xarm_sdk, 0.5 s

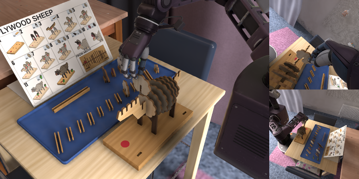R 382 38 260, -1 0 -100, -2 100 0, 6, tips 19 34 104, 18 49 104, 4 57 105, -8 34 55, -18 33 50. Base. Camera -8 492 712, 50 -57 -65, -75 -66 0
arm.set_servo_cartesian([382.5, 38.1, 259.9, 179.8, -0.4, -178.8])
arm.set_gripper_position(62)
arm.move_thumb(18.9, 34.3, 103.7)
arm.move_index(18.2, 48.8, 103.6)
arm.move_middle(3.8, 56.7, 105.0)
arm.move_ring(-8.3, 33.8, 55.5)
arm.move_little(-18.1, 32.7, 50.0)
base.move(0.0, 0.0, 0.0)

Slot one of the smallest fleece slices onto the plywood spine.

arm.set_servo_cartesian([382.4, 36.6, 235.3, 177.6, -2.5, -175.2])
arm.set_gripper_position(0)
arm.move_thumb(19.8, 41.4, 101.1)
arm.move_index(17.9, 43.6, 101.7)
arm.move_middle(4.5, 56.4, 105.0)
arm.move_ring(-8.3, 34.1, 55.7)
arm.move_little(-18.0, 32.9, 50.2)
base.move(0.0, 0.1, 0.0)
